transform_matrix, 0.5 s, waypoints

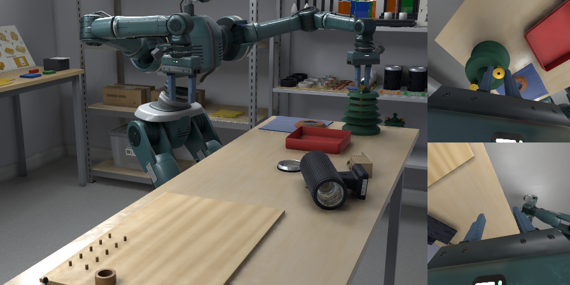R 443 -408 988, 0 0 -100, -99 -17 0, 61. L 552 384 943, 1 -1 -100, -51 -86 0, 24. Base. Camera 1691 -1503 1311, -69 67 -27, 70 71 -1
right matrix: 0.166 -0.986 -0.001 0.443 -0.986 -0.166 -0.003 -0.408 0.003 0.002 -1.000 0.988; gripper: 0.061
left matrix: 0.859 -0.512 0.015 0.552 -0.512 -0.859 -0.009 0.384 0.017 0.000 -1.000 0.943; gripper: 0.024
base: 0.000 0.000 0.000

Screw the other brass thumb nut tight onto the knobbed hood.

right matrix: 0.166 -0.986 -0.001 0.444 -0.986 -0.166 -0.003 -0.408 0.003 0.002 -1.000 0.989
left matrix: 0.859 -0.512 0.014 0.552 -0.512 -0.859 -0.009 0.385 0.017 0.001 -1.000 0.935; gripper: 0.000
